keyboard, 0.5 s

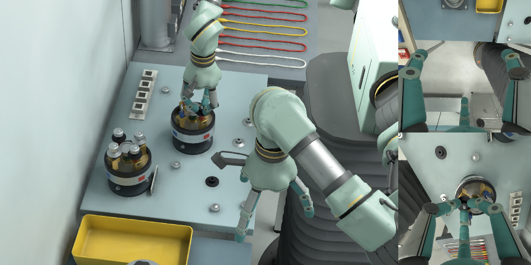R 25 1115 1233, 0 100 0, -61 0 79, 14, tips 0 -16 146, 13 7 146, -13 7 146. L 137 938 760, 0 100 0, -40 0 92, 142, tips 0 82 147, 71 -41 147, -71 -41 147. Base. Camera 1266, 1 70 71, 100 -2 0

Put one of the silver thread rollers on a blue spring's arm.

R> d79 f29 w16 q8 z16 thumb 0 -7 0 index 7 5 0 middle -6 4 0
